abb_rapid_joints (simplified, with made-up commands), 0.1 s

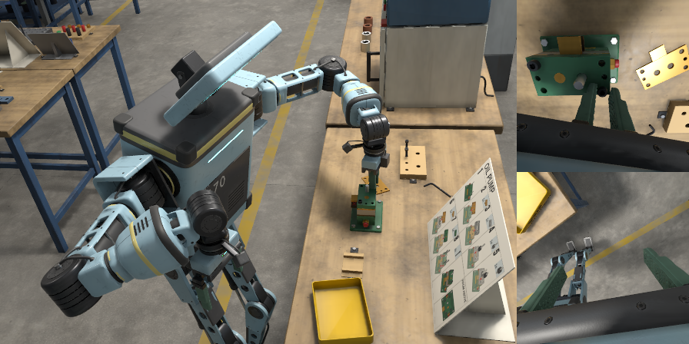R joints 119 74 -83 121 -72 108 -130, 340 -360 321, -1 0 -100, 0 -100 0, 110. L joints 97 68 -96 113 84 -81 -129, 404 353 112, 0 0 -100, -9 100 0, 19. Torso joints 501. Base. Camera 910 -943 1196, -48 65 -59, 85 52 -11
T_ROB_R: MoveAbsJ [119.3,73.8,-82.6,120.7,-72.4,108.3,-129.9], v10, fine, tool0;
T_ROB_R: g_MoveTo 110.0;
T_ROB_L: MoveAbsJ [97.0,68.0,-95.8,113.2,84.5,-81.3,-129.1], v10, fine, tool0;
T_ROB_L: g_MoveTo 18.6;
Set_torso [501.3];
Set_base [0.0,0.0,0.0];

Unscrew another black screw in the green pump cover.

T_ROB_L: MoveAbsJ [95.9,68.1,-94.4,113.2,84.1,-81.8,-108.9], v60, fine, tool0;
T_ROB_L: g_MoveTo 0.0;
Set_base [0.0,0.1,0.0];
